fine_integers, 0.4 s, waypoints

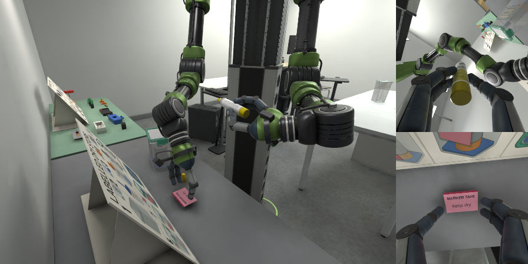R 569 7 51, -1 -1 -100, -42 -91 2, 66, tips 0 -42 145, 12 41 147, -12 41 147. L 464 120 293, -41 -90 13, 76 -41 -50, 15, tips 0 17 144, 12 -17 146, -12 -15 145. Base. Camera 989 316 457, -79 -48 -39, -51 86 -1
56883,714,5102,30545,-6668,-49,6641,0,-4242,14543,1151,4118,14651,-1151,4100,14678,46360,12010,29281,12091,13506,-19732,1550,0,1651,14403,1151,-1702,14555,-1152,-1515,14524,0,0,0

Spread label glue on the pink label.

56872,707,5123,30540,-6666,-46,6667,0,-4237,14540,1151,4078,14636,-1152,4123,14677,47727,14302,30888,9770,15400,-22167,97,0,-100,13672,1152,151,13704,-1151,54,13848,-7,9,2
